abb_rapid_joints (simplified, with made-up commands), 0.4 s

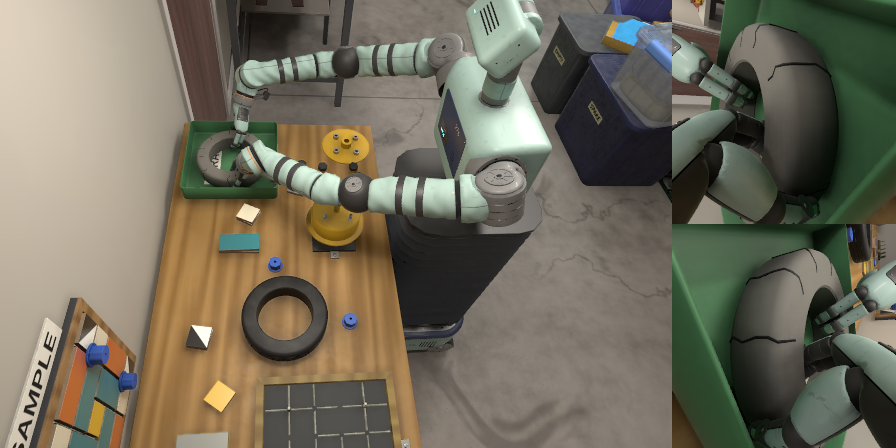R joints 61 38 -40 45 113 -72 -86, 663 -248 881, 49 -6 -87, -9 99 -12, 36, tips 13 15 105, 20 65 106, 6 63 106. L joints 80 3 -63 30 89 -47 -47, 649 -79 881, 47 15 -87, -9 99 12, 36, tips 14 -15 105, 20 -64 106, 5 -63 105. Torso joints 274. Base. Camera 507 762 1898, -12 -55 -83, -99 8 9
T_ROB_R: MoveAbsJ [61.4,38.3,-40.4,44.9,113.3,-71.9,-85.7], v10, fine, tool0;
T_ROB_R: g_MoveTo 35.9;
T_ROB_R: Set_thumb [13.4,15.4,104.7];
T_ROB_R: Set_index [20.2,64.6,105.6];
T_ROB_R: Set_middle [6.1,63.1,105.6];
T_ROB_L: MoveAbsJ [80.0,3.0,-63.3,29.6,89.2,-47.1,-47.1], v10, fine, tool0;
T_ROB_L: g_MoveTo 36.1;
T_ROB_L: Set_thumb [13.5,-15.0,104.8];
T_ROB_L: Set_index [20.1,-64.1,105.6];
T_ROB_L: Set_middle [5.3,-63.2,105.2];
Set_torso [273.6];
Set_base [0.0,0.0,0.0];

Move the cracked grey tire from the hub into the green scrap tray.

T_ROB_R: MoveAbsJ [61.4,38.3,-40.4,44.9,113.4,-72.1,-85.8], v10, fine, tool0;
T_ROB_R: g_MoveTo 52.6;
T_ROB_R: Set_thumb [13.4,7.1,104.7];
T_ROB_R: Set_index [20.2,73.8,105.7];
T_ROB_R: Set_middle [6.1,72.4,105.7];
T_ROB_L: MoveAbsJ [80.0,3.1,-63.3,29.6,89.2,-47.1,-47.2], v10, fine, tool0;
T_ROB_L: g_MoveTo 52.8;
T_ROB_L: Set_thumb [12.3,-5.2,103.7];
T_ROB_L: Set_index [20.2,-71.6,105.6];
T_ROB_L: Set_middle [5.3,-71.0,105.2];
Set_base [0.0,-0.1,0.0];
